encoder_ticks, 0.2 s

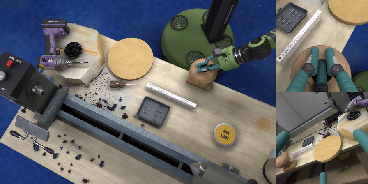R joints 4 13 -9 138 -127 57 -21, 455 -24 1122, 63 78 -7, 78 -63 -1, 102. L joints 98 132 -113 116 -61 34 -24, 328 495 1005, 78 -21 -59, 6 -91 40, 14. Torso joints 786. Camera 637 826 1991, -4 -31 -95, -95 32 -6
2093,2199,1940,3615,606,2693,1813,102,3166,3547,762,3373,1356,2439,1778,14,786

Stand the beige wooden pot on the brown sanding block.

2094,2197,1938,3614,603,2694,1814,102,3157,3541,768,3372,1351,2440,1789,29,785
